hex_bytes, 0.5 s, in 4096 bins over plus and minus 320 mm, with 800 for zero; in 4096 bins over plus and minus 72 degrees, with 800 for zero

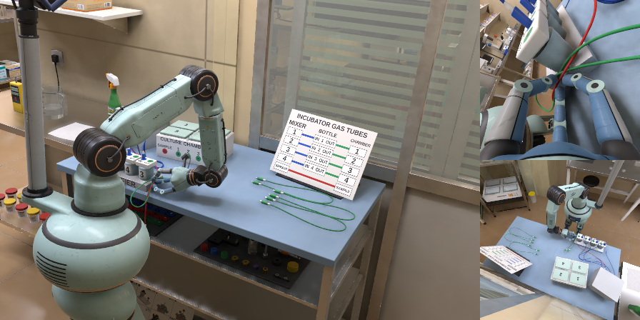R -270 863 1643, -89 33 32, 38 92 10, 12, tips 0 -13 147, 11 7 146, -13 8 147. Base. Camera 897, 2 42 91, 100 -5 0

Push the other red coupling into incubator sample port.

800800800800800800FFF8008368017D77E78018347E77FD800800800
